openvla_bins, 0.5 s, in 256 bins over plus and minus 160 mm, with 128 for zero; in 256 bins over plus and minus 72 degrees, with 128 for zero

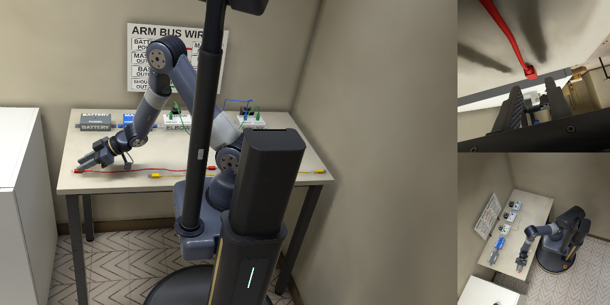R -516 42 1368, -88 46 10, 22 58 -78, 32. Base. Camera 911, 15 -82 -56

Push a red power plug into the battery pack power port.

122 138 133 128 128 128 61 128 128 128
